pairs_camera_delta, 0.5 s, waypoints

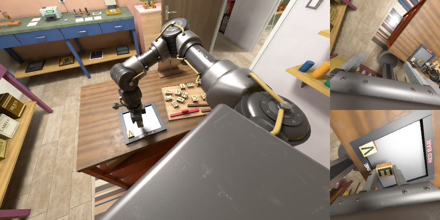R -138 62 658, 1 61 79, -24 -77 60, 42. L -548 -20 244, 1 61 79, 73 -55 41, 110. Base. Head -43 53. Camera 1490, -1 -61 -79

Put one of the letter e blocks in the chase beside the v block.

R: position x=-18 y=+29 z=-14 rotation rx=-0.3 ry=-5.6 rz=-6.9 grip=-9 | L: position x=+0 y=+0 z=+0 | base forward=+0 left=+0 turn_left=+0.0
